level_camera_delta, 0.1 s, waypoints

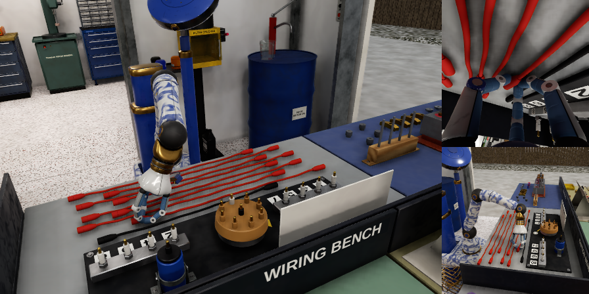R -239 578 730, -39 89 -23, 40 -6 -91, 9, tips 0 -16 144, 6 9 142, -5 9 142. Base. Camera 592, -2 45 89, 100 4 0

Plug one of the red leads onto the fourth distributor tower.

R501495498500501499508t500527483i477478477m517478482 B500500500
